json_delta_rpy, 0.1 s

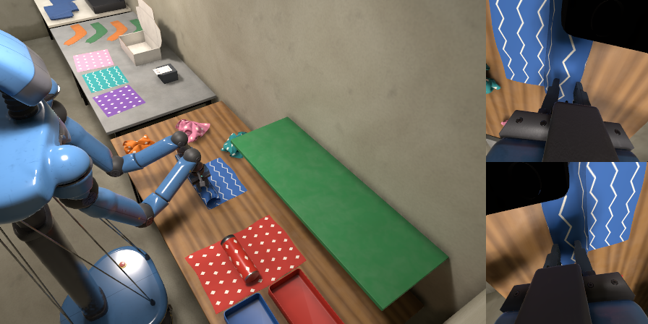R 560 -44 84, 16 0 -99, 99 -1 16, 30. L 561 88 84, 16 0 -99, -99 1 -16, 30. Base. Camera 139 -1033 1348, 38 58 -72, 85 -53 2

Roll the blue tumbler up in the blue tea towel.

{"right": {"position": {"x": 6.5, "y": -0.1, "z": 0.8}}, "left": {"position": {"x": 6.5, "y": -0.3, "z": 1.2}}}
